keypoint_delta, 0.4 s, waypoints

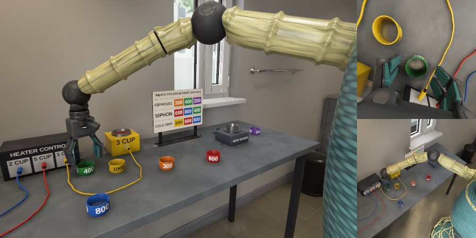R -340 311 676, 0 100 0, -70 0 -72, 82. Base. Camera 376, 0 24 97, 100 0 0

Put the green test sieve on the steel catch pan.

R501500502500500499500500499 B500500500
